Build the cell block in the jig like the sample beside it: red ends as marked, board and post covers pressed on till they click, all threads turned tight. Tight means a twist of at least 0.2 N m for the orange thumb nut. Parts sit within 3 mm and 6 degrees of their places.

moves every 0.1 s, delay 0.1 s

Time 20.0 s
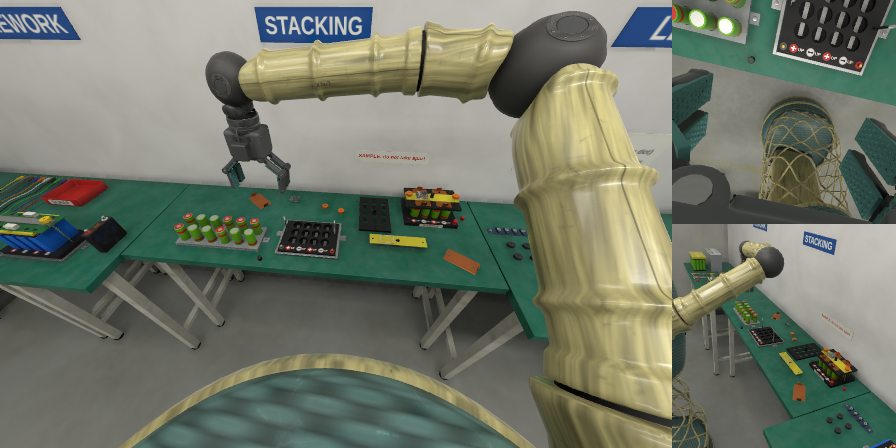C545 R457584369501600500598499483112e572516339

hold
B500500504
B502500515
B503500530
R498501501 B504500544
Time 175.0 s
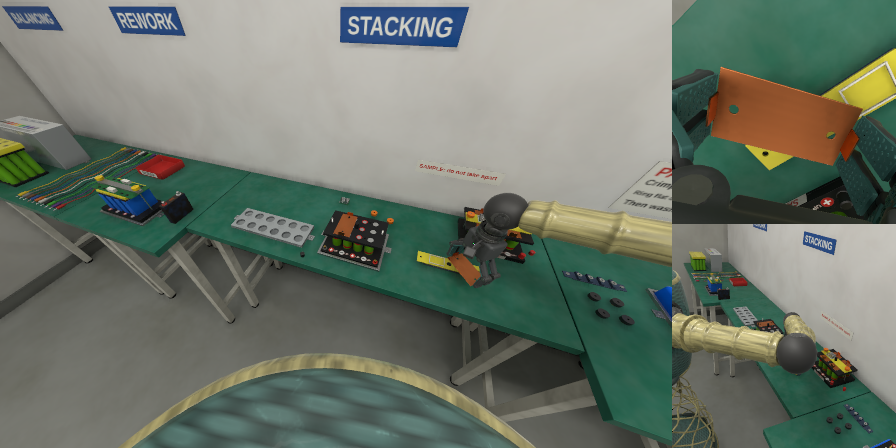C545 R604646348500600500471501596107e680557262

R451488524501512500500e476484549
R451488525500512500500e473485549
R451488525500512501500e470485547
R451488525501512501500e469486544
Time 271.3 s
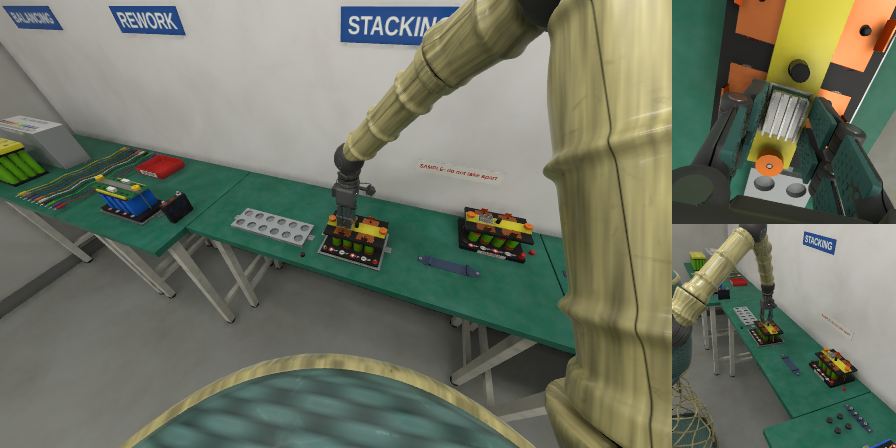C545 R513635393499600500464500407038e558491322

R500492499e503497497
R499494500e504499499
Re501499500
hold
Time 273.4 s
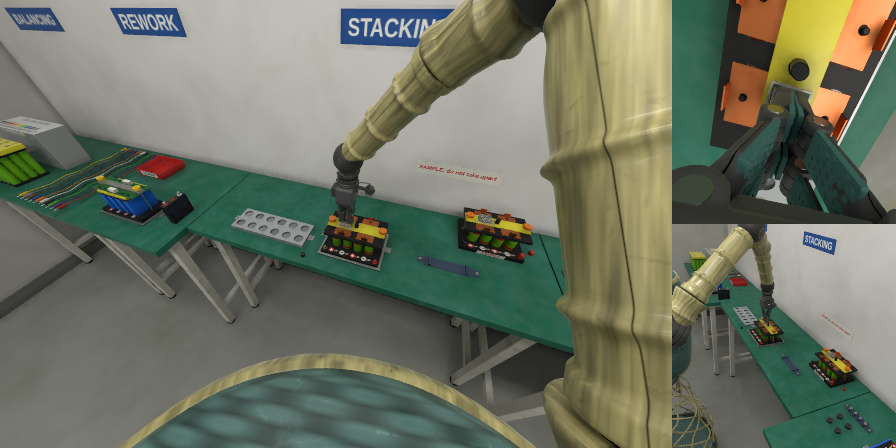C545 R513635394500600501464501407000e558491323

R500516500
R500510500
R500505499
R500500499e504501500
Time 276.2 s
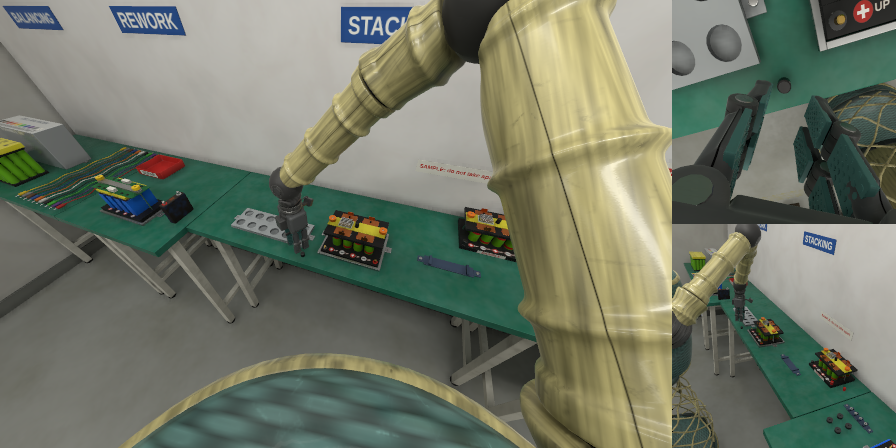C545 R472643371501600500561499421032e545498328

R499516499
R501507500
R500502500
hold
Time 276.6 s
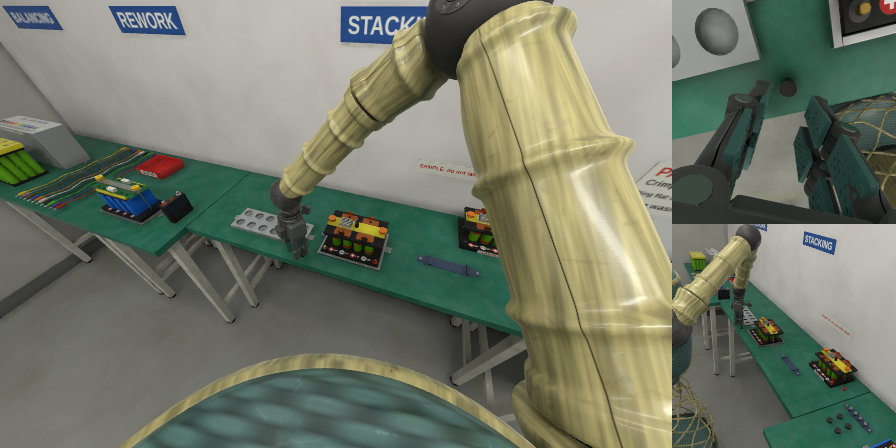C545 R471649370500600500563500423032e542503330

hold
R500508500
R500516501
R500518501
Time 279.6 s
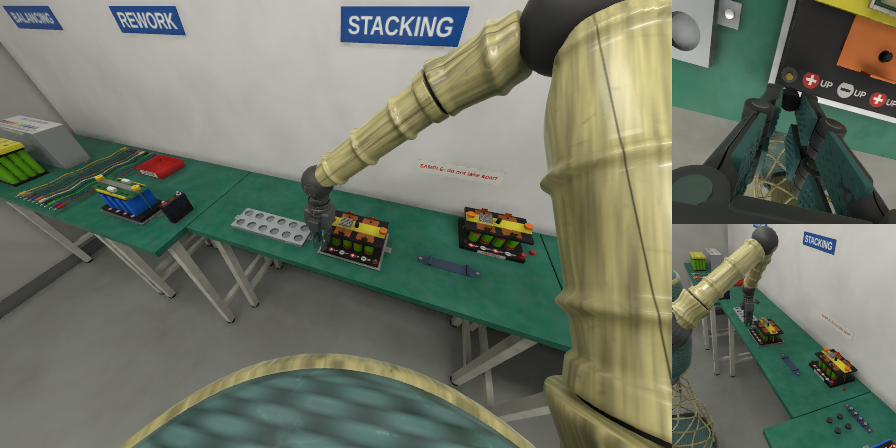C545 R492642373500600500593500464014e569502330

R500502500
hold
hold
R499504502
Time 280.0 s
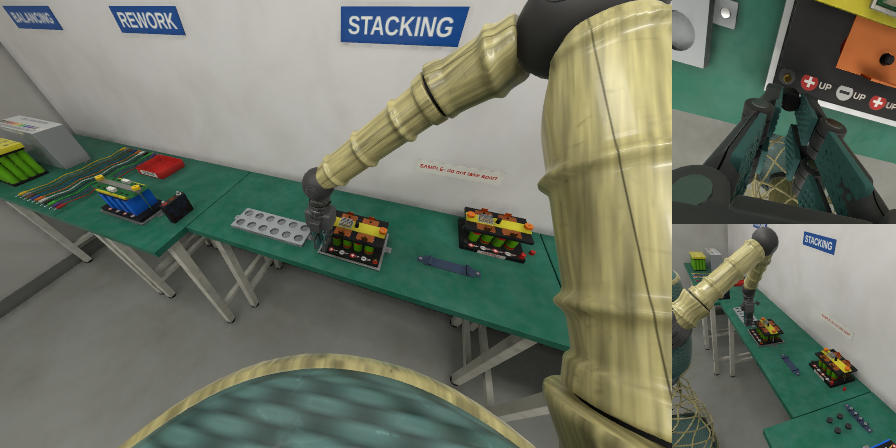C545 R493643373500600500593500464014e569503331

R499508505501500500500
R500511505e499507505
R500510504
R500510502
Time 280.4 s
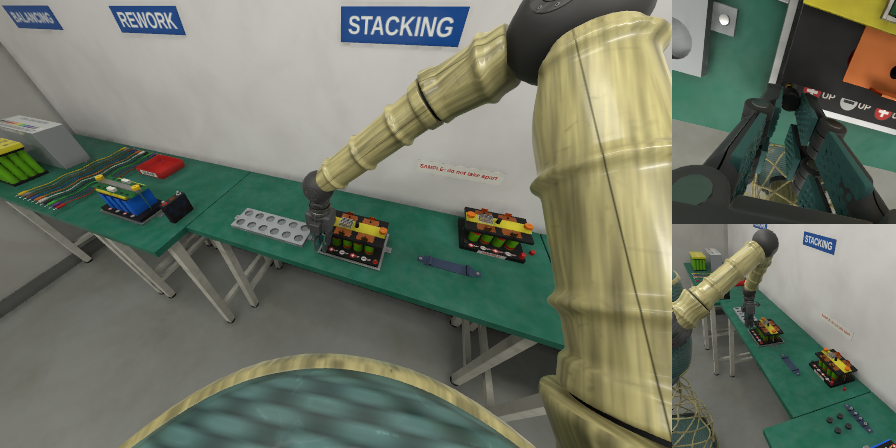C545 R493646374500600500593500464014e568505332

R500509500
R500508500
R500506500
hold
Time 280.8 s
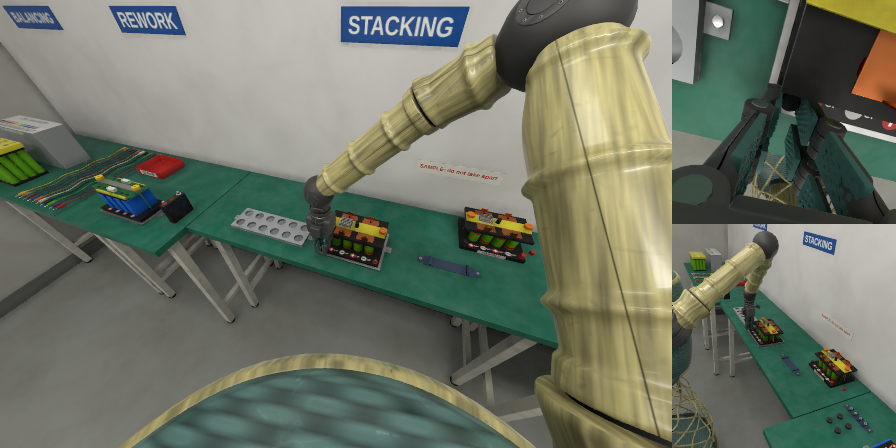C545 R493650375500600501593500464014e567507334

R499501500
hold
hold
R500503500
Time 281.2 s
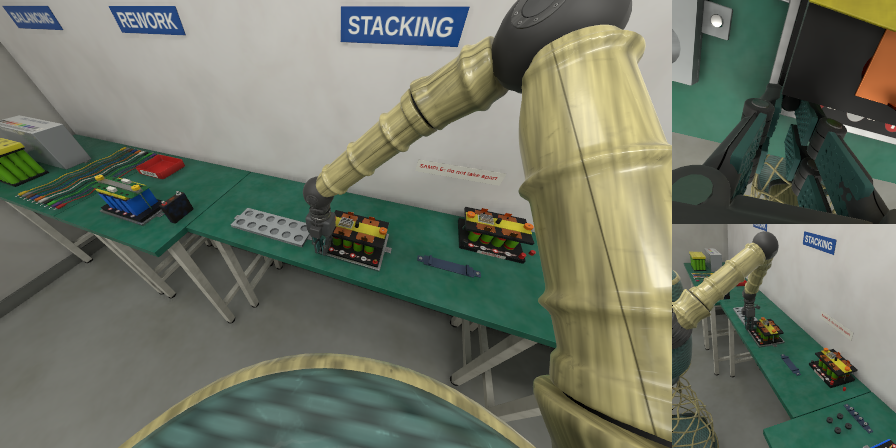C545 R492651375500600501593500464014e566507334

R500507500
R500508500
R500510500
R500511500
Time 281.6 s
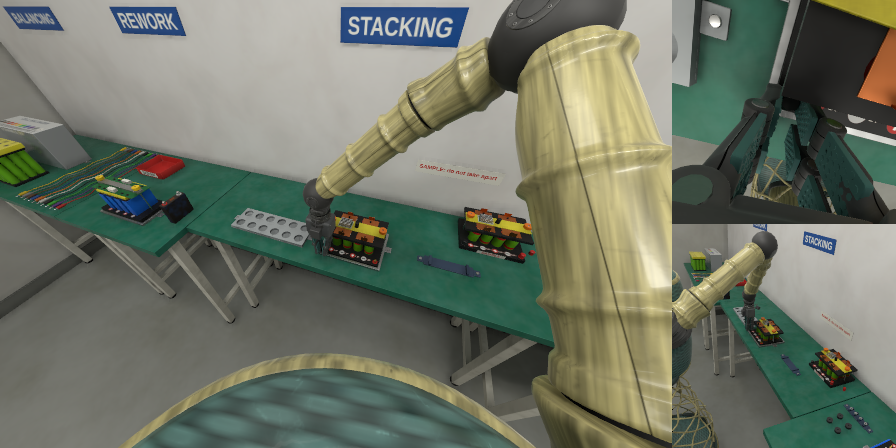C545 R492652375500600501593500464014e565507335

R500510500
R500507500
R500504500e508507504
R500502500
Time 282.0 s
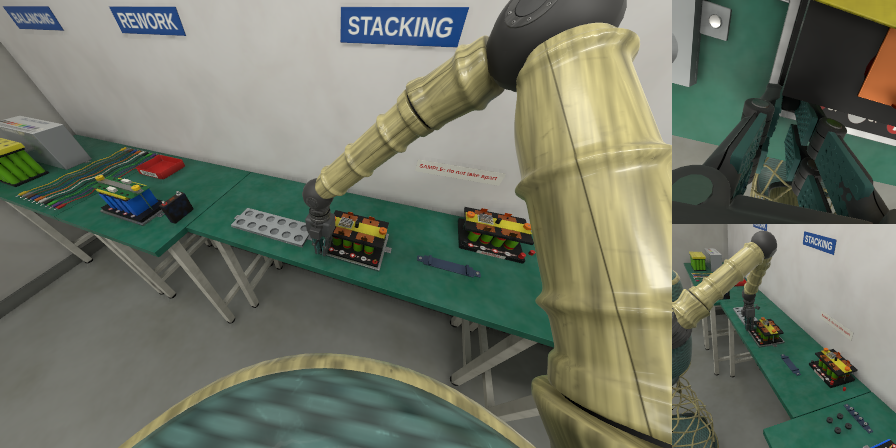C545 R492652375501600502593500464014e564507334

R500500500
hold
hold
hold
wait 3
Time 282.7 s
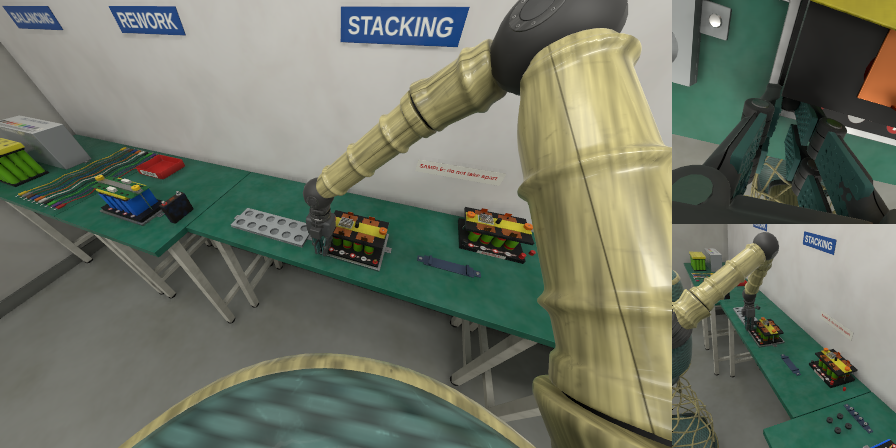C545 R492652375500600501593500464014e566508335

R500501500500500501510
R500501500500500501509
hold
hold
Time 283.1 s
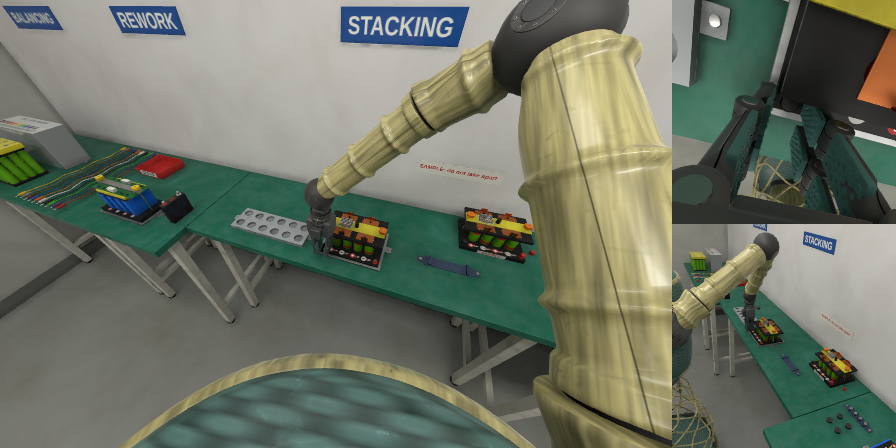C545 R493652375499600501593501464025e567508335

R500497499
R500492499
R500489500
R500489500
R500492500
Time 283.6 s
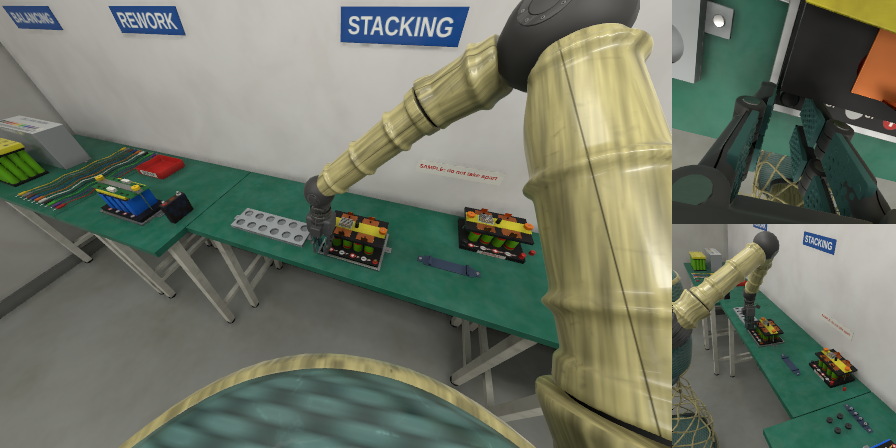C545 R492649375499600501593501464024e567507334

hold
hold
R500500500500500500476
hold
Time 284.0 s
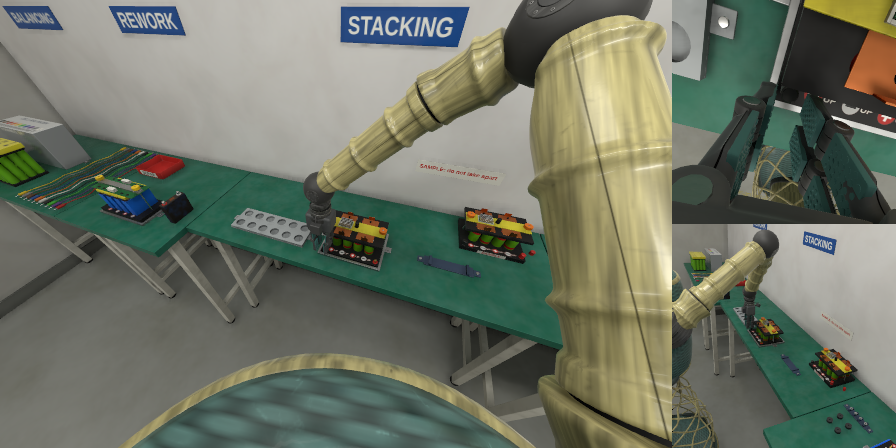C545 R492647375499600501593501464024e568505333

hold
hold
R500501500
R500503500
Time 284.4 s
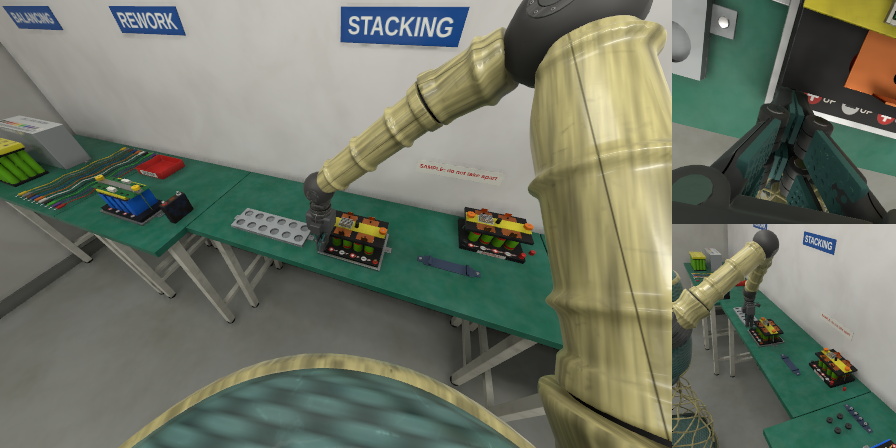C545 R492647375499600501593501464000e568505333

R500506500
R500508500
R500510500
R499510500e497507504
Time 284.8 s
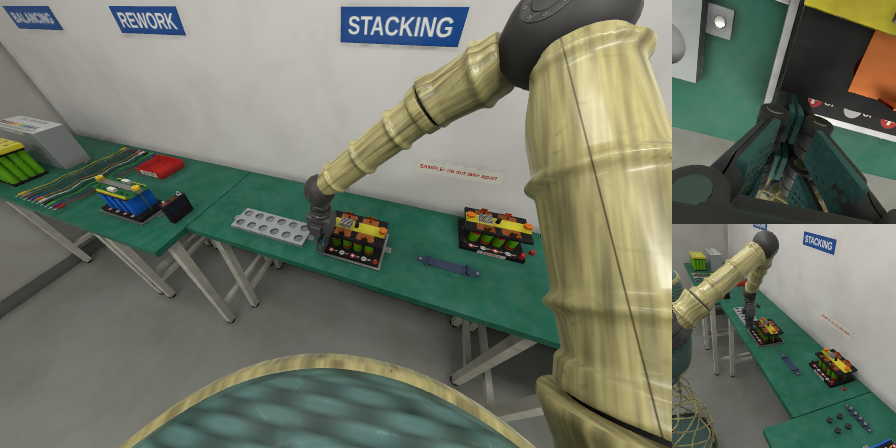C545 R493649375499600501593501464000e567507333

R499514500e497509506
R500517500e496510506
R500519500e497512507
Re499514508
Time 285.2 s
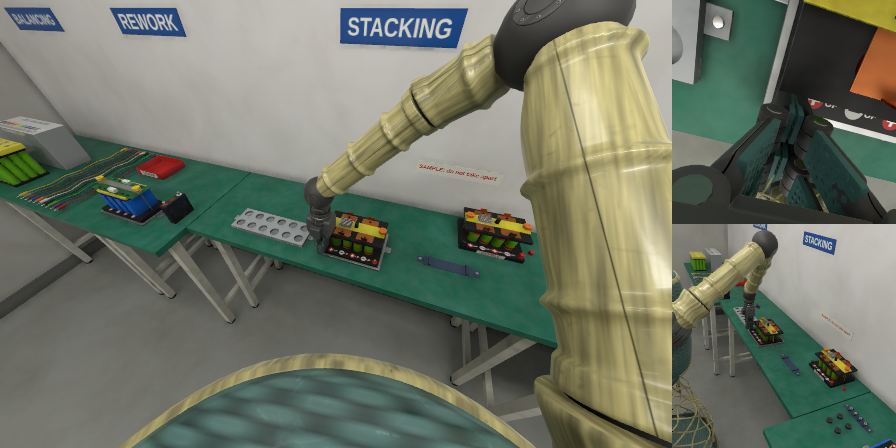C545 R492650375500600502593501464000e566507334

R500518500
R500513500
R500508500
R500503500
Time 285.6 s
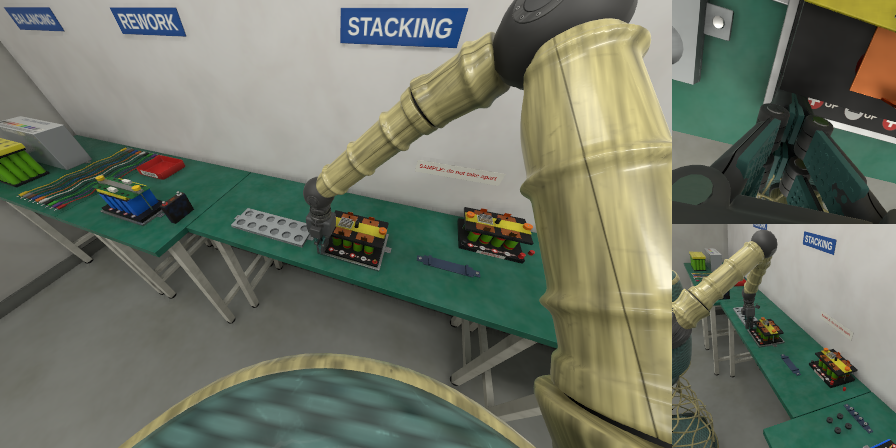C545 R493650375500600503593501464000e566506334

R499499500
R499498500
hold
hold
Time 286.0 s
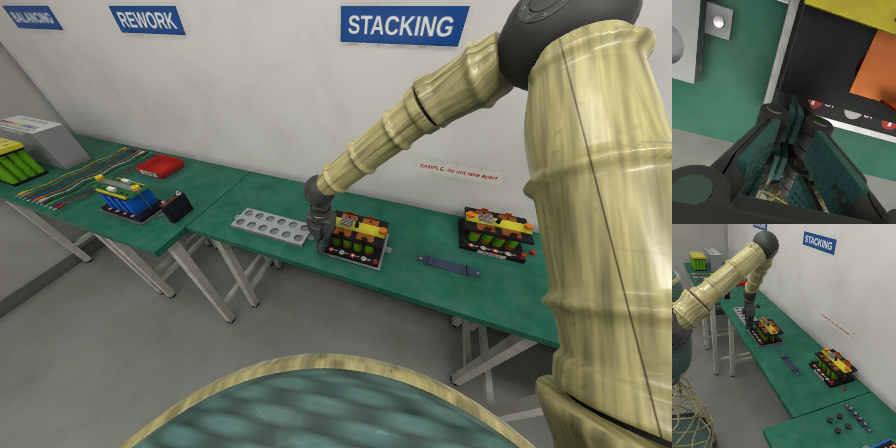C545 R493649375499600501593501464000e567506333

hold
R500492500e504497498
R500481500e508492494
R501465500e512484488
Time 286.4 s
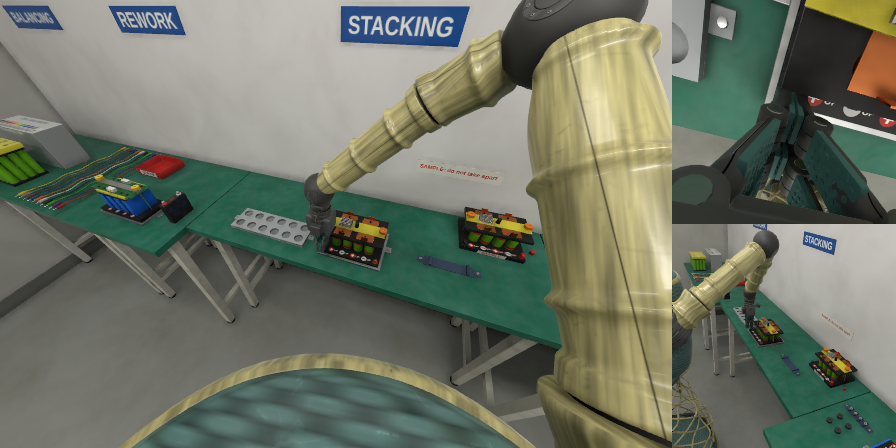C545 R492647375499600501593501464000e568506333

R504456499500499500500e517479483
R515459499500497500500e526481482
R529470500500495499500e535488484
R543484500500494500500e543495486
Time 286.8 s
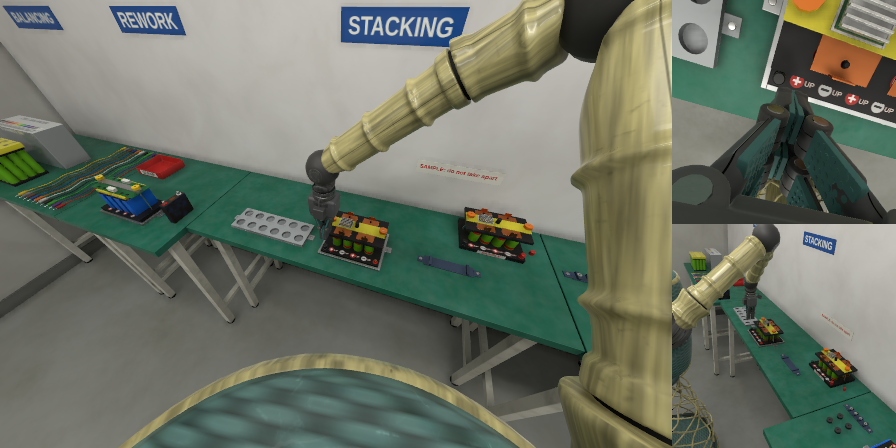C545 R497630375499600501594501467000e576498326

R552495500499492500532e547500487
R555499500499491500500e548503486
R555500499500492499500e547504485
R554499499500492499500e546505483
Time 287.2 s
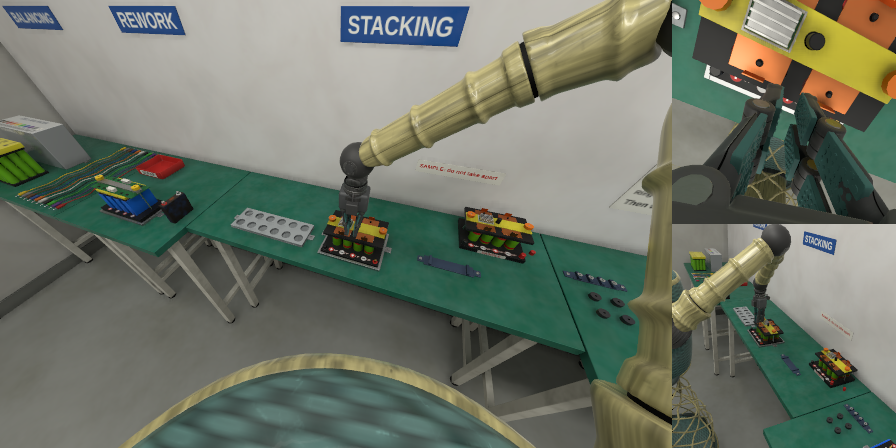C545 R520627374499600501598501479026e596497319

R554499500500491499500e545506481
R555500499500491499500e544507480
R555499499499492499500e543508478
R554499500499492499500e542509477
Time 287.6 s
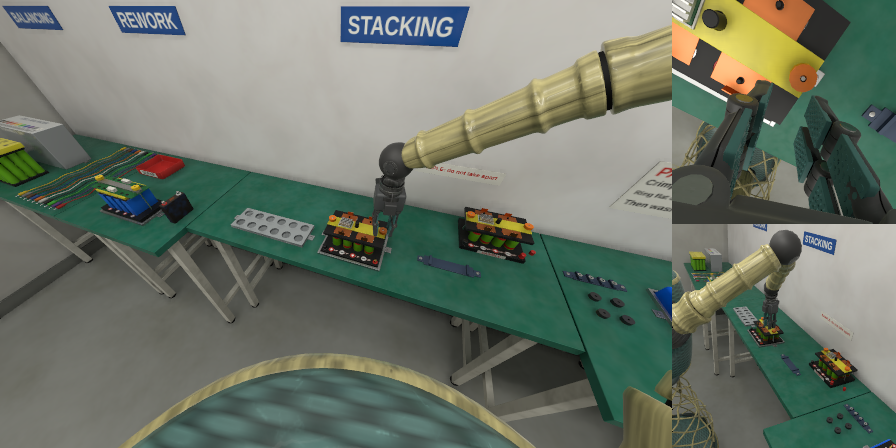C545 R544627373499600501600501492032e617500311

R554499500500491499500e540510475
R555499499500491499500e539510473
R555499499500492499500e538512473
R554499499500492500500e535512473
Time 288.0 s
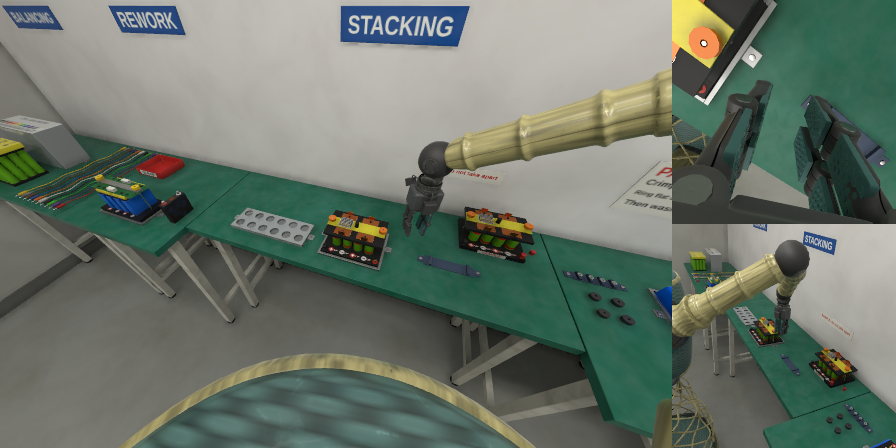C545 R568626373500600501600500505032e635504299

R554499500500491500500e533513473
R554499499500491499500e531515472
R554499499500492499500e529515472
R554499499500492499500e527515473
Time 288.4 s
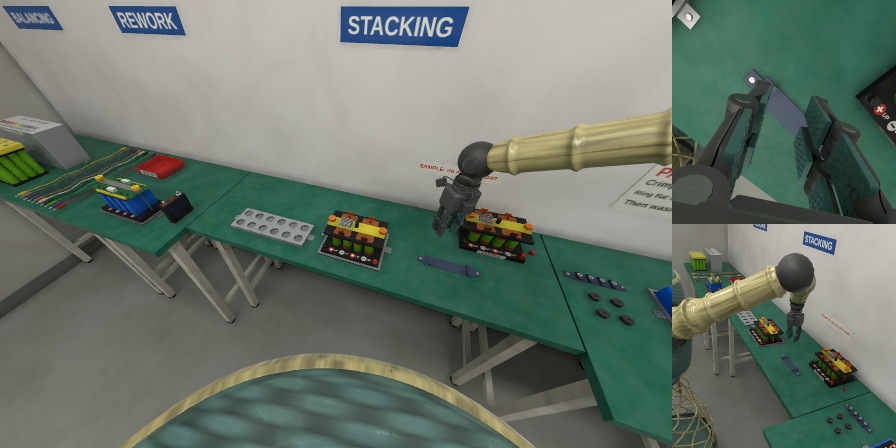C545 R592626372499600501598501519032e651510286

R554498500500492499500e525515474
R554499500500492499500e522516475
R554499500500491499500e520516476
R554498500500491499500e519516477
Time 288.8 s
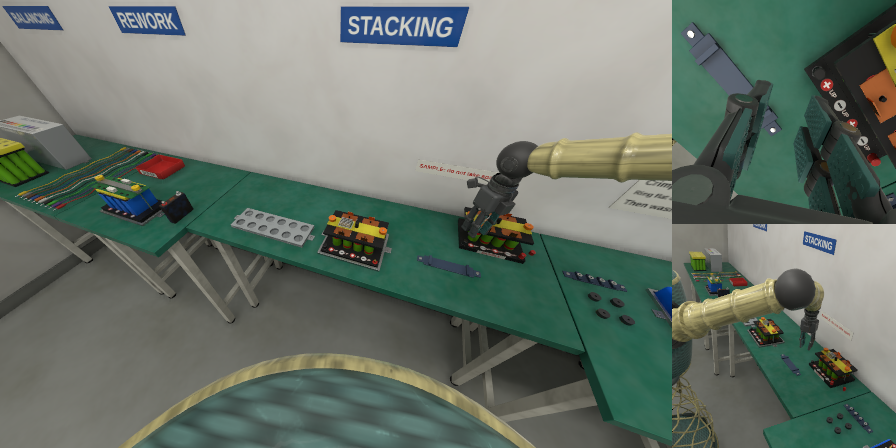C545 R616626372499600501595501531032e662518274

R554498499500492499500e517516478
R554499499500492499500e515516480
R554499499500491499500e513515482
R554498500500491499500e511513484
